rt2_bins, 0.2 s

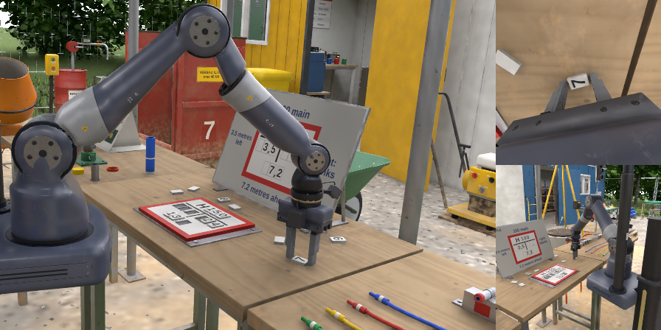R 573 -83 17, 0 0 -100, 55 -84 0, 45. Base. Camera 70 -1060 486, 34 91 -24, 94 -34 6

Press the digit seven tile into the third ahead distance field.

0 128 128 128 128 128 128 151 128 128 128
